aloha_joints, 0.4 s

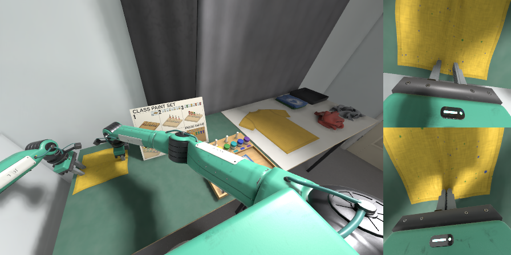R joints 69 -16 -75 32 -113 78 -44, 693 164 15, 1 13 -99, 100 1 1, 2. L joints 68 46 -80 67 -91 74 -71, 693 369 15, 1 -21 -98, -100 -1 -1, 30. Torso joints 684. Base. Camera 131 -30 642, 69 -29 -66, -39 -92 0
[1.187, 0.797, -1.392, 1.167, -1.580, 1.296, -1.243, 0.27, 1.207, -0.281, -1.309, 0.560, -1.976, 1.358, -0.773, 0.02, 0.684, 0.000, 0.000, 0.000]

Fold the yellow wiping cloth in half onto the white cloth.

[1.183, 0.795, -1.392, 1.165, -1.582, 1.286, -1.246, 0.27, 1.217, -0.267, -1.307, 0.593, -1.972, 1.377, -0.755, 0.00, 0.683, 0.000, 0.000, 0.000]
